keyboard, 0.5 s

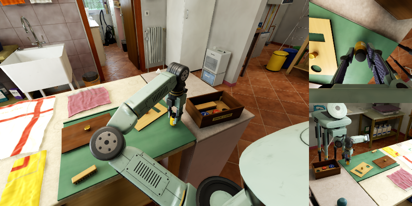R 84 496 509, 0 100 0, 73 0 -68, 34. Base. Camera 567, -2 62 78, 100 3 0

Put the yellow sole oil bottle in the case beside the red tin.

> d9 r54 w3 x3
